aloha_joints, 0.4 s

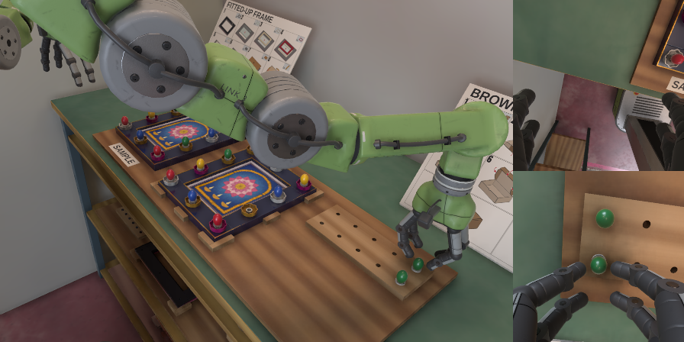R joints 28 44 2 43 146 107 24, 581 -462 56, 0 0 -100, -7 100 0, 24, tips 19 -20 146, 18 20 146, -18 20 147, -18 -20 147. L joints 46 -29 78 64 60 -147 113, 336 457 168, 0 0 -100, 17 -99 0, 126, tips 18 74 147, 18 -74 147, -18 -74 147, -18 74 147. Torso joints 801. Base. Camera -29 -627 584, 59 59 -56, 73 -68 5
[0.799, -0.514, 1.366, 1.109, 1.040, -2.567, 1.980, 1.00, 0.018, 0.074, 0.147, 0.018, -0.074, 0.147, -0.018, -0.074, 0.147, -0.018, 0.074, 0.147, 0.486, 0.760, 0.034, 0.748, 2.545, 1.870, 0.415, 0.19, 0.019, -0.020, 0.146, 0.018, 0.020, 0.146, -0.018, 0.020, 0.147, -0.018, -0.020, 0.147, 0.801, 0.000, 0.000, 0.000]

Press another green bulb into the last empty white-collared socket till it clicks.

[0.799, -0.514, 1.366, 1.109, 1.040, -2.567, 1.980, 1.00, 0.018, 0.074, 0.147, 0.018, -0.074, 0.147, -0.018, -0.074, 0.147, -0.018, 0.074, 0.147, 0.485, 0.768, 0.015, 0.734, 2.563, 1.827, 0.458, 0.19, 0.019, -0.020, 0.146, 0.018, 0.020, 0.146, -0.018, 0.019, 0.146, -0.018, -0.020, 0.146, 0.801, 0.000, 0.000, 0.000]
